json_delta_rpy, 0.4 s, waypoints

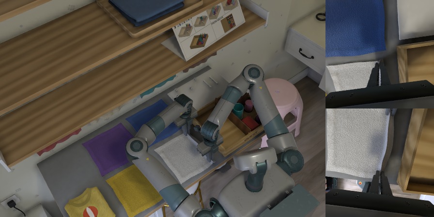R 370 -41 23, -1 -2 -100, 0 -100 2, 6. L 576 -45 22, 0 -2 -100, 0 -100 2, 6. Base. Camera -320 573 1588, 55 -30 -78, -57 -82 -8

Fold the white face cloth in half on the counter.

{"right": {"position": {"x": -5.1, "y": 27.8, "z": 30.0}, "rotation": {"roll": -5.3, "pitch": 0.0, "yaw": 0.0}, "grip": 0.06}, "left": {"position": {"x": -5.1, "y": 27.8, "z": 30.0}, "rotation": {"roll": -5.4, "pitch": 0.1, "yaw": 0.0}, "grip": 0.06}, "base": {"forward": 0.1, "left": 0.1, "turn_left": 0.0}}
